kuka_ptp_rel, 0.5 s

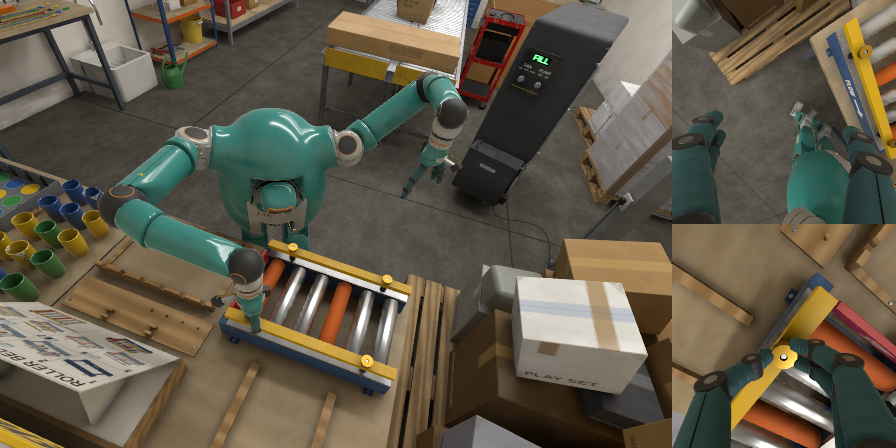R joints 106 47 -82 87 -78 86 53, 511 -94 143, 0 -1 -100, -99 -15 0, 18, tips 0 -20 144, 12 14 146, -12 17 147. L joints 62 133 -28 117 -47 99 -43, 253 418 337, 0 0 -100, 45 -89 0, 126, tips 0 75 145, 12 -74 147, -12 -74 147. Torso joints 468. Base. Camera 897 -57 930, -64 23 -73, 20 97 12

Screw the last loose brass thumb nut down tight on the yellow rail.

R: PTP_REL {A1 1.82, A2 0.33, A3 -3.00, A4 0.01, A5 1.98, A6 -2.01, A7 62.23}
R: GRIP(3.3)
R: SET_thumb({thumb_x 0.0, thumb_y 1.1, thumb_z -1.1})
R: SET_index({index_x 0.0, index_y -1.0, index_z -1.0})
R: SET_middle({middle_x 0.0, middle_y -1.1, middle_z -1.1})
L: PTP_REL {A1 -0.09, A2 -0.09, A3 0.11, A4 -0.02, A5 -0.03, A6 0.02, A7 0.08}
